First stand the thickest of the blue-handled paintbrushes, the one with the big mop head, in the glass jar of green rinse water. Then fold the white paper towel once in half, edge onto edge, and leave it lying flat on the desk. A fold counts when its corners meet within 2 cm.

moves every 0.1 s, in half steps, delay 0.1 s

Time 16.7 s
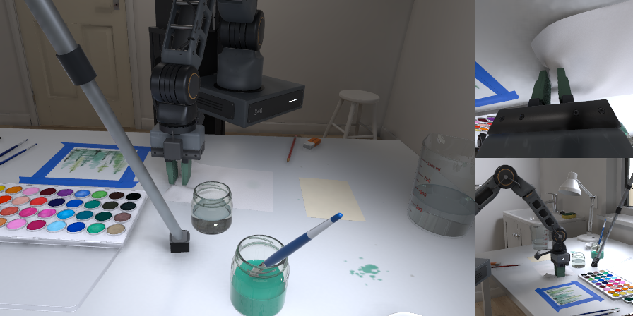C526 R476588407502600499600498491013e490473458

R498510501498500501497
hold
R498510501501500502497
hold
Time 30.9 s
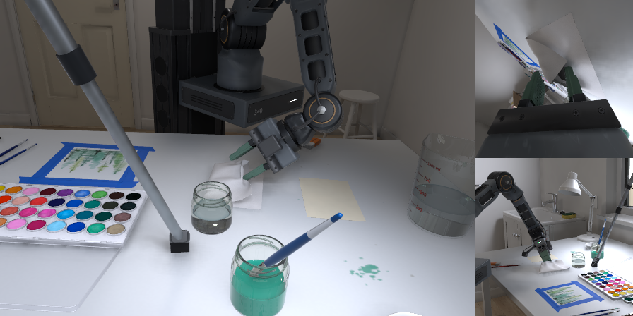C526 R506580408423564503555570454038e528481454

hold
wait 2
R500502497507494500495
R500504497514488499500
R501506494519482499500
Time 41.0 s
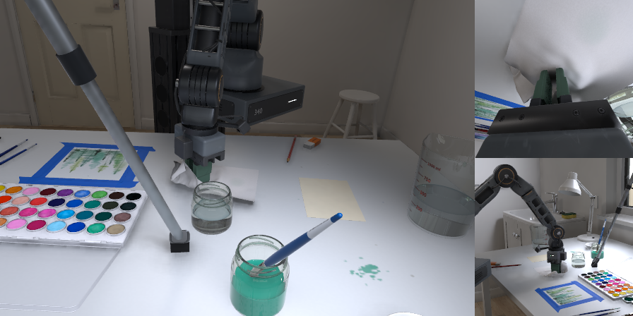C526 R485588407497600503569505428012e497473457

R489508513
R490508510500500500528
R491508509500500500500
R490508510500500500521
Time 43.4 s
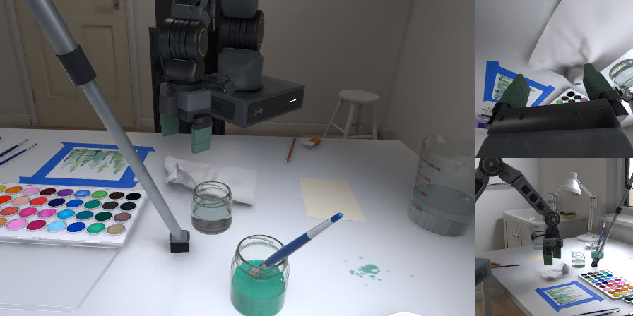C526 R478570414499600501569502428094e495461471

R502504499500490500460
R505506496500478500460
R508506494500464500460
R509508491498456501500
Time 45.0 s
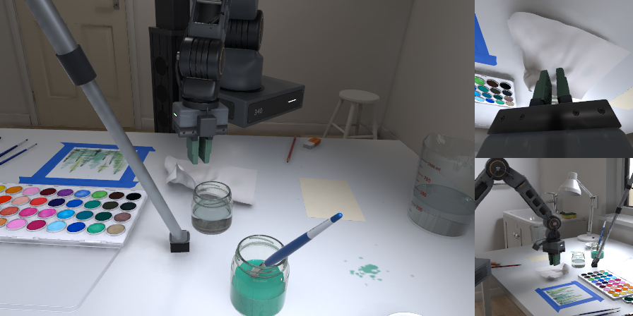C526 R486577408496600498589504545012e498465465

R506520495498468501500
R503532498500478500500
R503538498
R503538500500498500500
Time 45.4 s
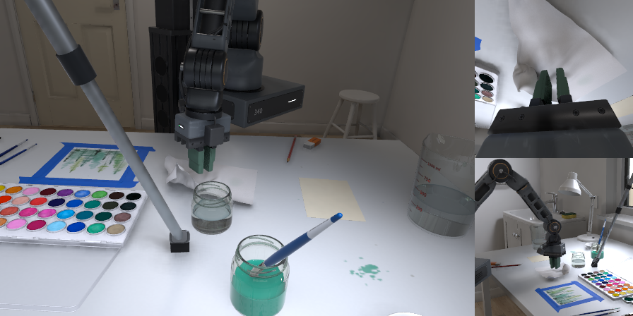C526 R487582407496600497577505564012e498467462

R500532500
R498526501500500500511
R497514500502500499500
R496508498503500498523
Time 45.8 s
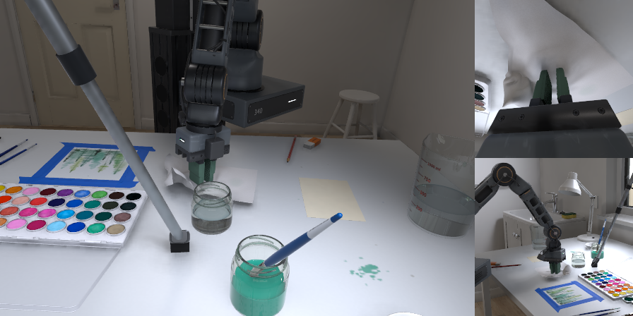C526 R487588407496600497577504564014e497471458

R495508496
R497508500502500499525
R498508501502500499500
R498508501502500499518
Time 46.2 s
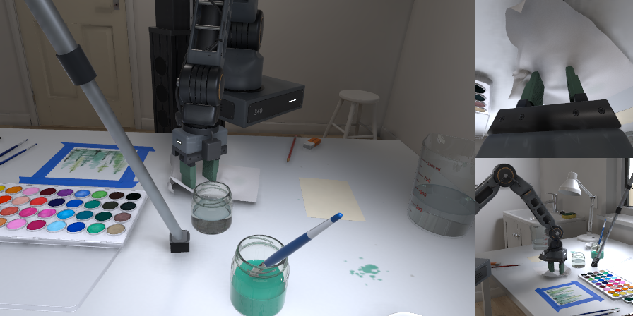C526 R486588406498600498577503564045e497472458

R497508500
R497508500500500500515
R497508500
R497508500500500500515
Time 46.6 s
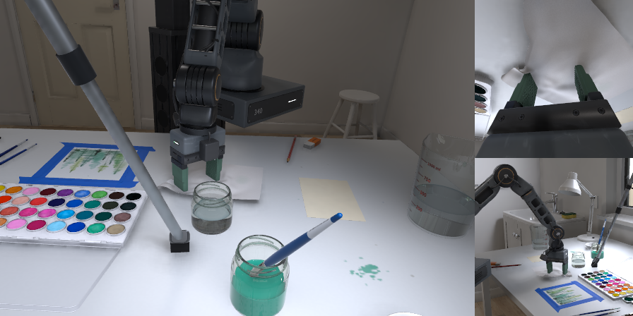C526 R485588405499600499577501564071e496473458

hold
R497508500501500502515
R497508500
R497506500
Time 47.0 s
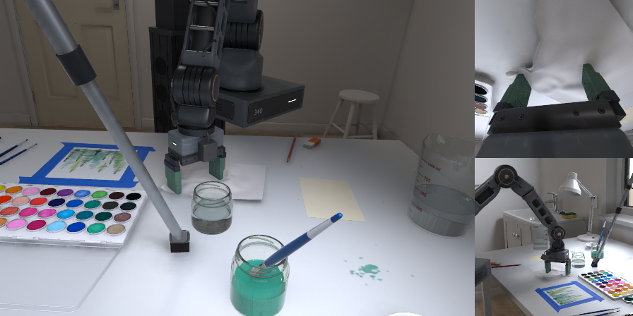C526 R484588405499600500577500564094e495473457

hold
R500502500
R500480500
R500452500
R498432501
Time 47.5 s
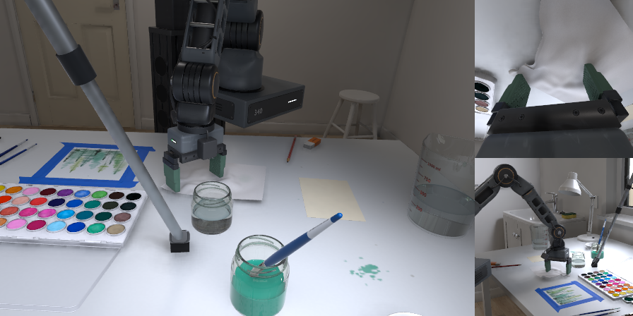C526 R484585405499600500577501564094e496472458

R499430498
R499444498
R500460500
R500480500
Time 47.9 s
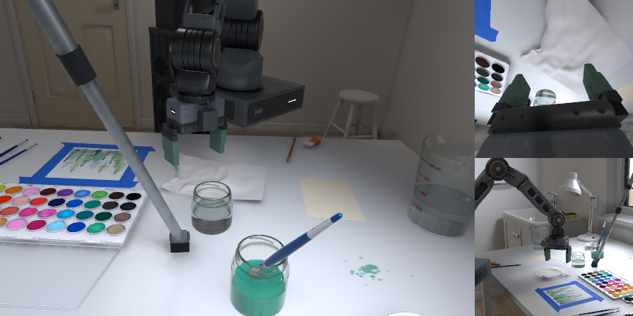C526 R484572405499600500577501564094e497465465

hold
hold
R496506501500492500460
R491510501500480500460
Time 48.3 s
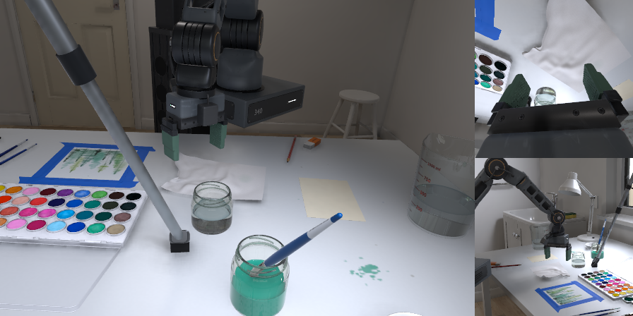C526 R484571405499600500575501566094e497464466

R484516502500468500460
R478520501500458500500
R478522501500452500500
R478524501500452500460
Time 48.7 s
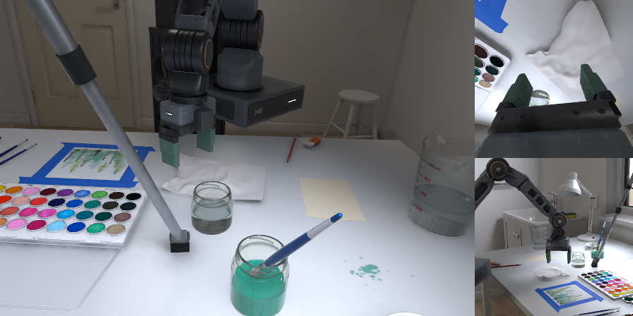C526 R480574405499600500556501583080e495466465

R478522501500456500461
R481522501500460500500
R486526501500468500500
R490532503500478500500
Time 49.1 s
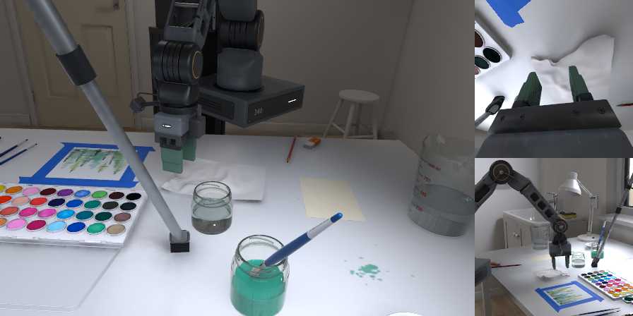C526 R476580405500600500524501597041e492469462

R494536502500488500500
R498534501
R500530500
R502524499500500500512
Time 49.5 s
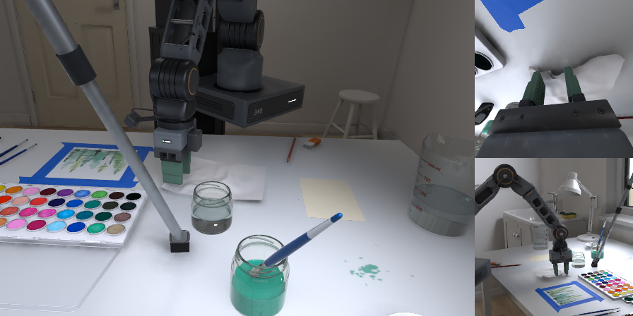C526 R475587406500600500519500598036e490473458

R501514494
R499508488500500500523
R497508485
R497508485498500501535
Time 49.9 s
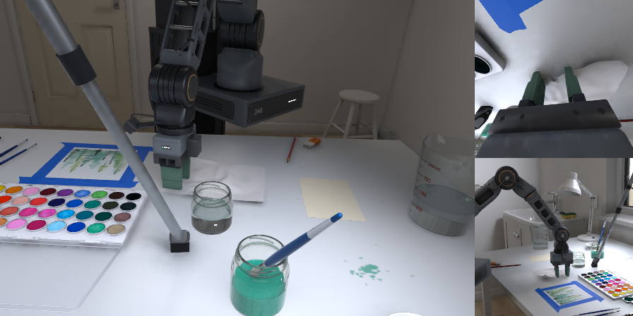C526 R475588404500600500519500598038e490475457

R498508487
R499508488500500500533
R500508490
R499508491
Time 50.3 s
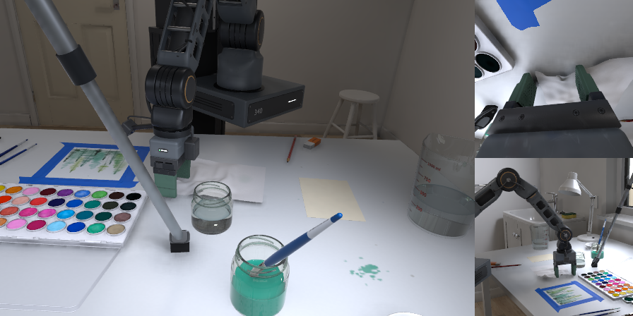C526 R474588401500600500519500598074e490476456

R499508496
R499504498
R499486498
R500464500
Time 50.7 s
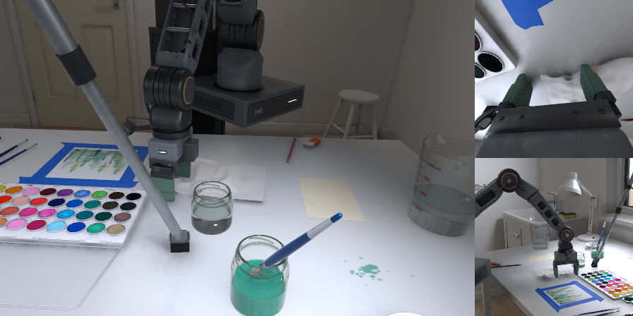C526 R474588400500600501519499598084e490477455

R500446500
R502442499
R502454499
R500470500
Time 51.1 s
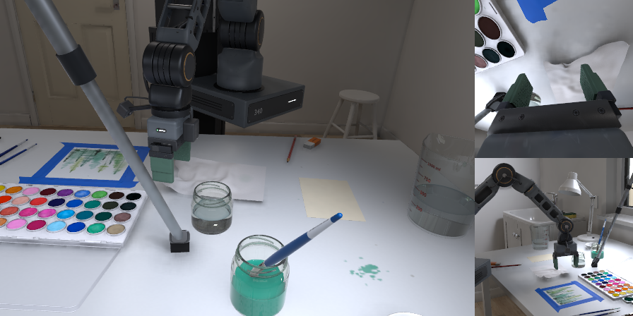C526 R474577400500600499519501598084e491471460

R500486500
hold
R500498500
hold
R500500500
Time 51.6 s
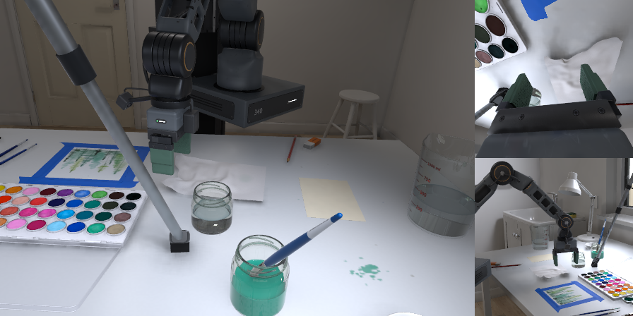C526 R474574400500600500519501598084e492469462

hold
R501500502500502500460
R508500501500510500460
R517500503500518500460
R529502506500530500500
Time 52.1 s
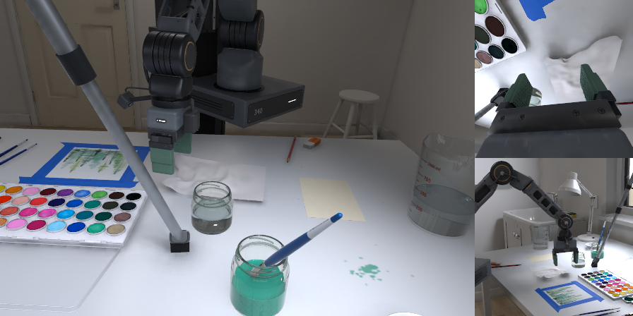C526 R475574400500600500522501598084e492469462

R538502507500540500500
R543502508500546500460
R545502511500548500500
R547500510500548500500
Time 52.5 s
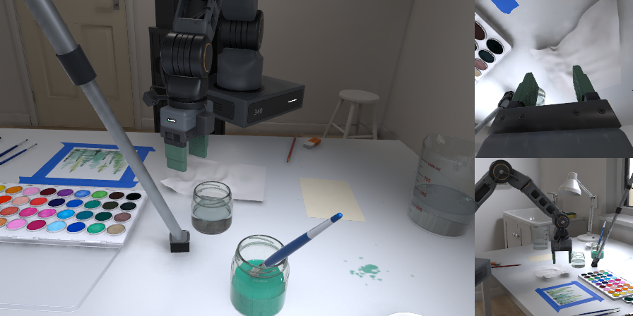C526 R484575401499600500552501585052e497467463

R547500510500550500500
R546502509500550500500
R547502510499550498500
R547500510499550498500
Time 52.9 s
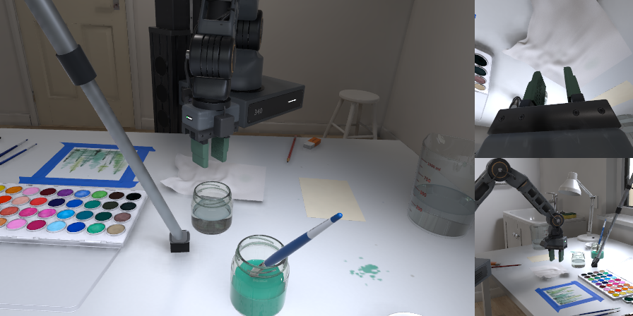C526 R493575403499600500577501564035e501466463

R545500511502550499500
R546502509502550499500
R546504509500548500500
R543504511500544500500
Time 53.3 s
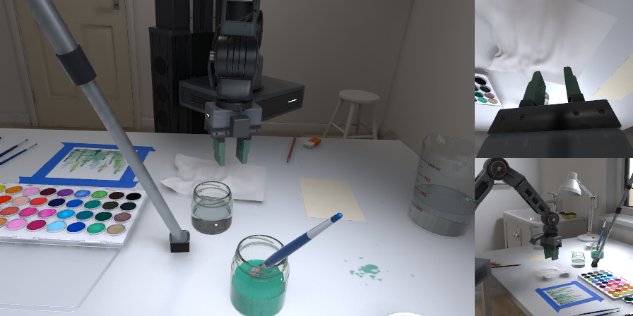C526 R504575405499600500597501526035e507465464

R540508510500540500500
R540516508500534500500
R538526507500528500500
R530526508499520498500
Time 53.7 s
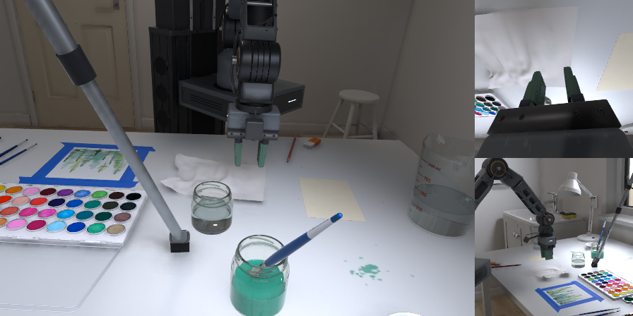C526 R512577407498600500600502500035e510465464

R524520505499512498500
R512512503500506500500
hold
hold
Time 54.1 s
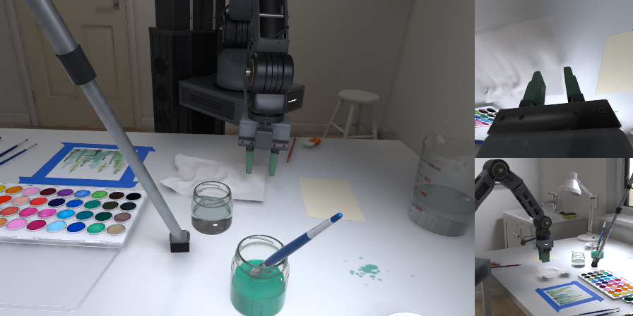C526 R517582408499600500599501489035e513467462

hold
R500514500
R500526500
R502528499
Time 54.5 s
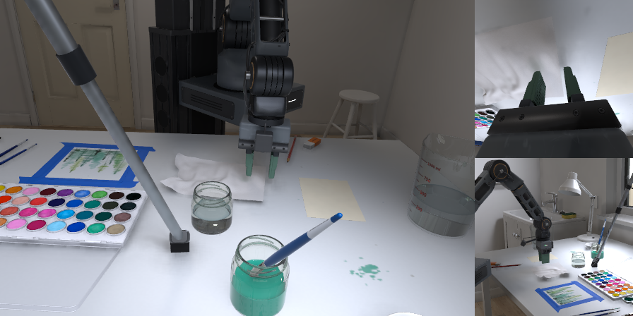C526 R517585408499600500599501489035e513469460

R500524500
R500520500
R500516500
R500510500
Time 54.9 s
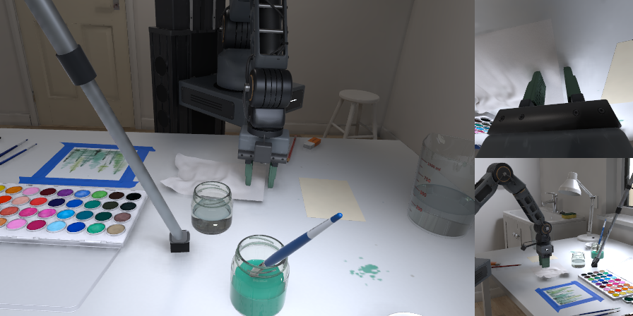C526 R517588408498600500599502489035e513471458

hold
hold
R500510500500500497497
hold
hold
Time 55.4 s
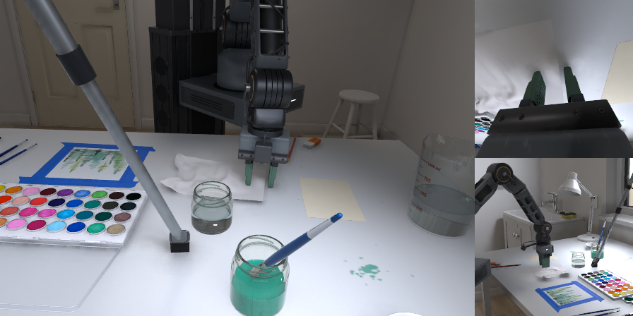C526 R517588408498600500599502490035e513471458

R500510500500500500496
hold
R502510499499500498497
hold
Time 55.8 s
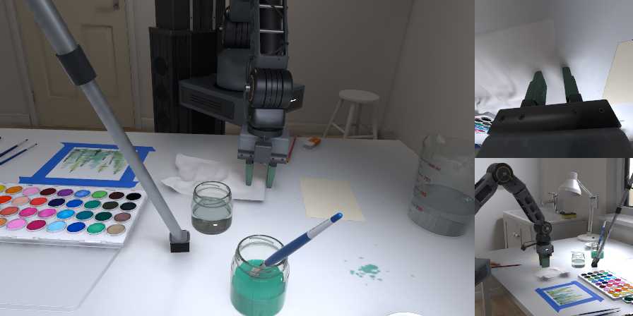C526 R517588408498600501599502489031e513471458

R503510500500500497497
hold
R503510500499500498497
hold
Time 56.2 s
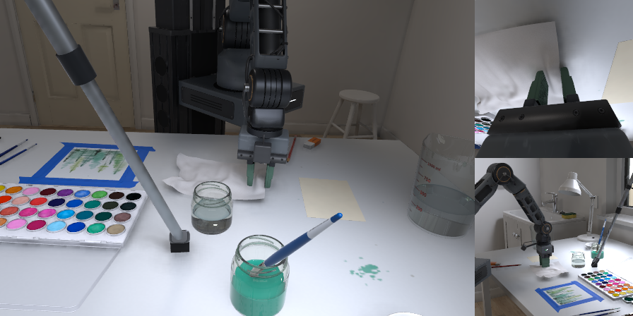C526 R517588408498600500599502489023e513471458

R503510500502500499497
hold
R503510500499500498497
hold
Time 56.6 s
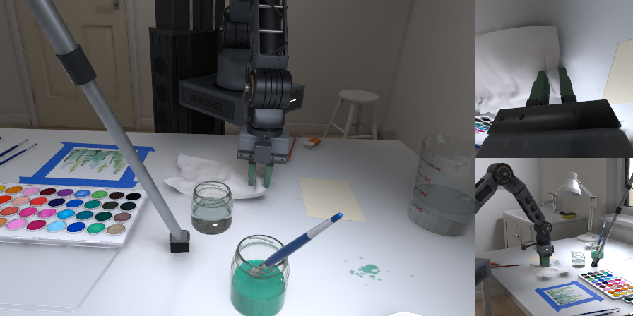C526 R517588408498600501599502490020e513471458

R503510500500500497497
hold
R503510500500500500497
R503510500500500500500
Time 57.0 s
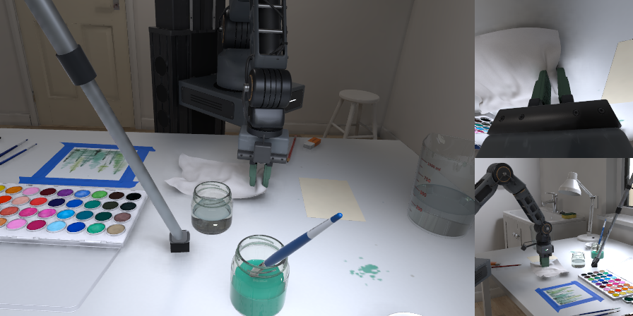C526 R517588408499600501599501490015e513471458

R503510500500500497497
hold
R501510502500500500497
hold
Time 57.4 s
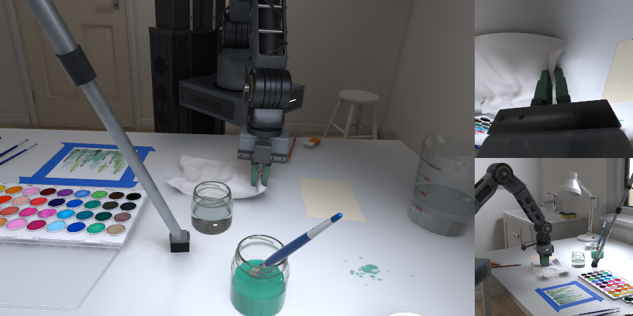C526 R517588408499600500599501490006e513471458

R503510500499500498497
hold
hold
hold
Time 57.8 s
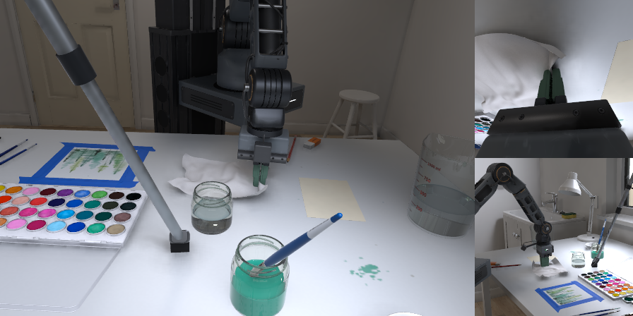C526 R517588408499600500599501490002e513471458

hold
R498496501502500499505
R491480501500500497500
R486466501498500494500
R482460503499502491500
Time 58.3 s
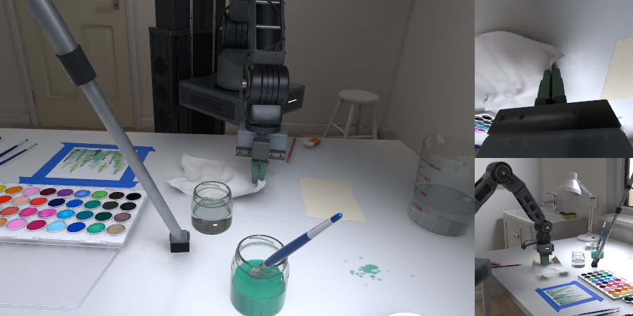C526 R515584408501600500599499490002e511469461

R477458502499500486500
R474456502500500483500
R478464501499500486500
R486476501499500488500
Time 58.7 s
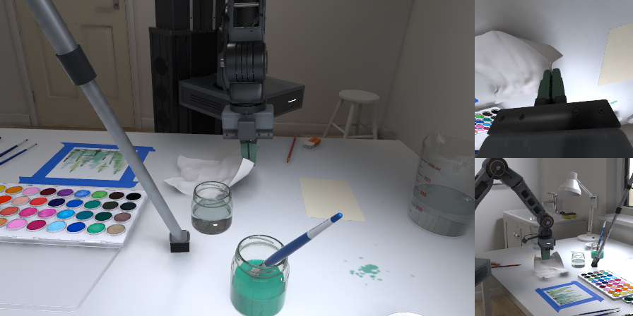C526 R511576409511599499599489489002e507464465

R493488500
hold
hold
hold
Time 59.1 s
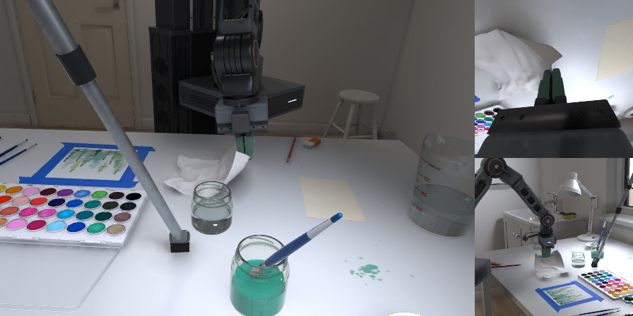C526 R510574409515599499598485489002e505463467

R486488501500500493500
R470478502498500484500
R449476505498500477500
R439480505499500471500
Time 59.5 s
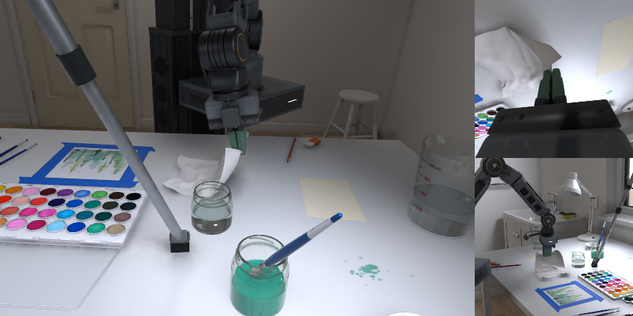C526 R503570410525597498596475490002e500462469

R432490505499500471500
R433504507498500474500
R438514506498500477500
R445516506497500480500
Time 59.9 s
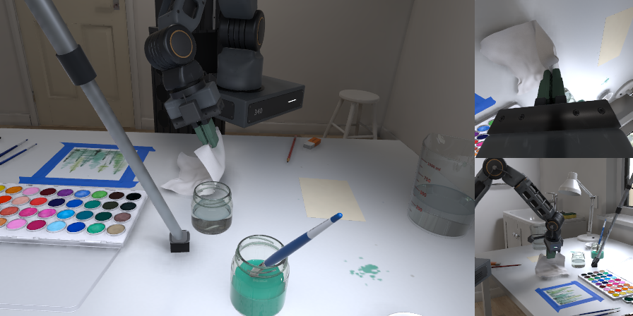C526 R491570411542590496590457490002e491463468

R458514504498500484500
R472512503500500490500
R488506501499500496500
R496502501
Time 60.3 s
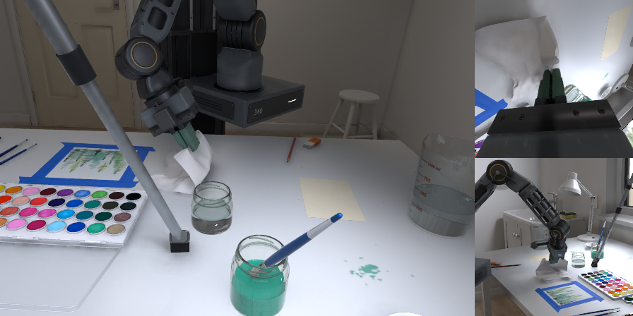C526 R483572412552585495585448491002e483468466

hold
hold
hold
R491504504502506499500
R477506509500510497500
